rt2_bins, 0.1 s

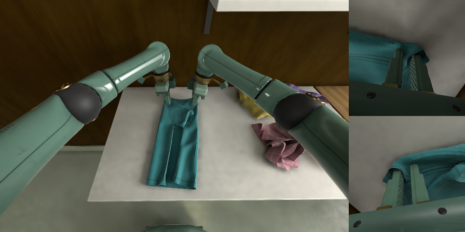R 633 -84 777, -3 15 -99, -99 11 4, 12. L 645 29 777, -5 -14 -99, 99 -11 -3, 13. Base. Head 0 52. Camera 202 0 1228, 62 0 -79, 0 -100 0

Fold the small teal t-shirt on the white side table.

0 127 128 128 128 128 128 234 128 128 128 128 128 128 235 128 128 128 128 128
